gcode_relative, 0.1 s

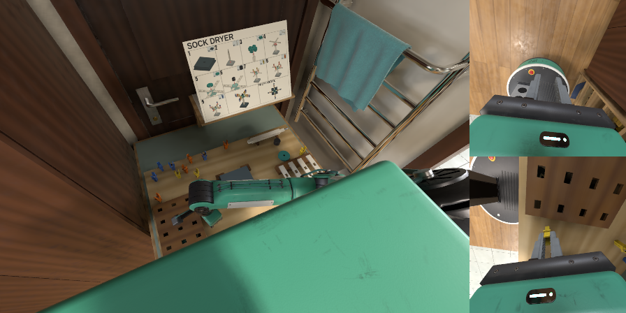R 357 -28 889, 0 1 -100, 94 34 0, 11. L 5 402 704, 0 0 -100, 100 3 0, 30. Base. Head -23 57. Camera 116 -27 1636, 50 -22 -84, -40 -92 0

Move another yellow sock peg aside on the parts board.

T1 G91 G1 X-0.3 Y-0.2 Z-3.3 A0.0 B0.0 C0.0 S7.4
